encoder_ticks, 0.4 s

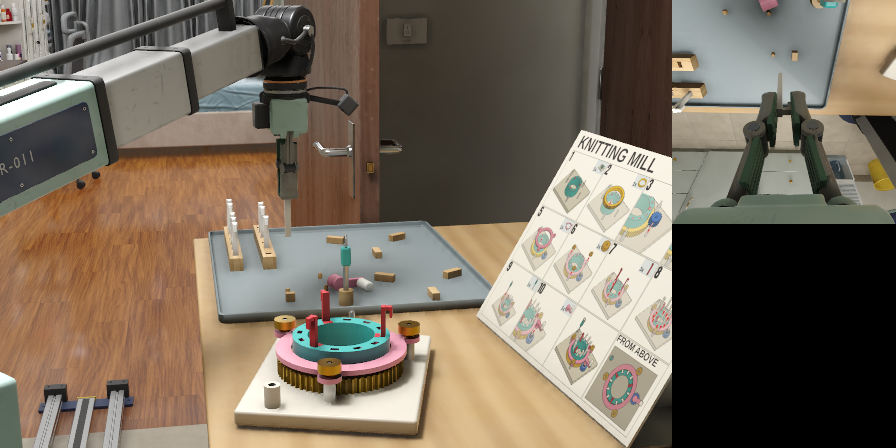R joints -11 100 137 137 0 -100 47, 760 141 176, 0 0 -100, -59 -81 0, 12. Torso joints 666. Base. Camera -260 -863 479, 72 65 -24, 66 -75 -1
1921,3186,137,137,2048,912,2583,12,666,0,0,2048

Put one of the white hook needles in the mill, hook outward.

2000,3207,101,101,2044,888,2473,0,666,0,0,2048
